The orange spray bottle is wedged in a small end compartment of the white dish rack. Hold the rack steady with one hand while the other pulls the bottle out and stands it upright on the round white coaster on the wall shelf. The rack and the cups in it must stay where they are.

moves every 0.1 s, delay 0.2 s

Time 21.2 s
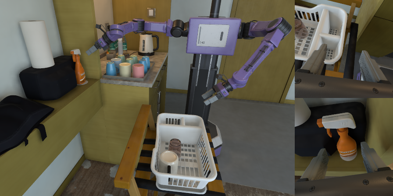C527 R410563539418557507509500600070e485529613 L584621487424564510513500599070e675523507

done
